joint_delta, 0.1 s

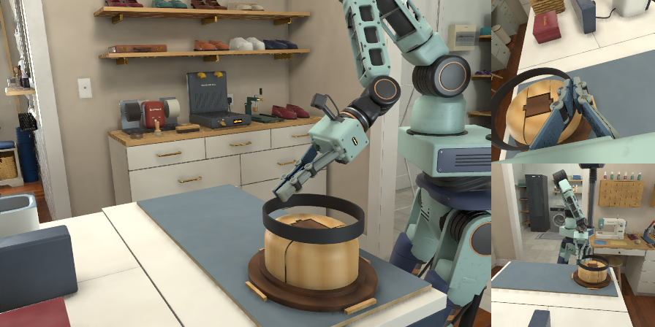R joints -10 37 44 135 36 -52 142, 448 369 1025, 71 41 -57, 52 -86 3, 3. Torso joints 433. Camera 474 1128 1259, 6 -97 -23, -100 -5 -4

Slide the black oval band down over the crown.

R476512485495517475480497
